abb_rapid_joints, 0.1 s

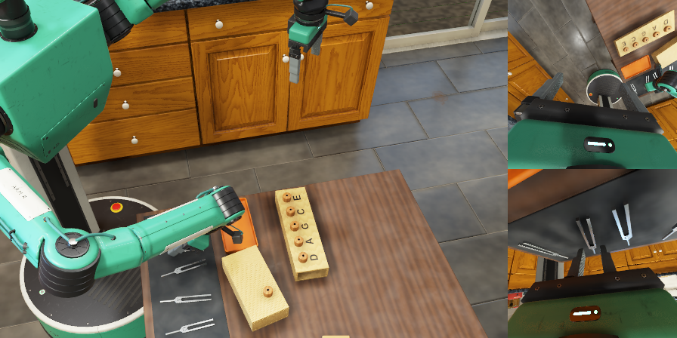R joints 83 18 -107 87 -69 102 -141, 471 -95 20, -57 -32 -76, 50 -87 -1, 30. L joints 124 46 -109 87 113 -97 38, 620 312 360, 0 0 -100, 0 -100 0, 110. Torso joints 599. Camera 992 -628 1132, -31 58 -75, 88 47 -1
T_ROB_R: MoveAbsJ [83.4,17.5,-107.3,86.8,-69.4,101.5,-140.9], vmax, fine, tool0;
T_ROB_R: g_MoveTo 29.8;
T_ROB_L: MoveAbsJ [124.0,45.7,-109.1,86.5,112.7,-97.4,38.4], vmax, fine, tool0;
T_ROB_L: g_MoveTo 110.0;
Set_torso [599.2];

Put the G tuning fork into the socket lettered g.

T_ROB_R: MoveAbsJ [83.2,17.4,-107.4,86.6,-69.6,101.4,-141.0], vmax, fine, tool0;
